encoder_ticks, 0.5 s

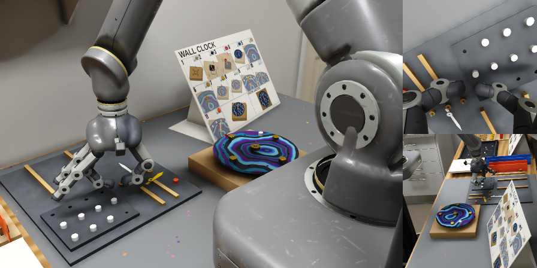R joints 8 41 22 112 -33 34 -47, 556 101 61, 2 4 -100, 38 93 5, 13, tips 0 -19 158, 30 124 157, 0 17 160, -30 125 157. Torso joints 797. Base. Camera -107 379 529, 71 -55 -44, -62 -79 -1
2137,2512,2294,3325,1677,2440,1510,13,0,-19,158,30,124,157,0,17,160,-30,125,157,797,0,0,2048

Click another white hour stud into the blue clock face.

2113,2527,2286,3314,1677,2432,1536,13,0,-19,158,30,125,157,0,16,160,-30,124,157,797,0,0,2048
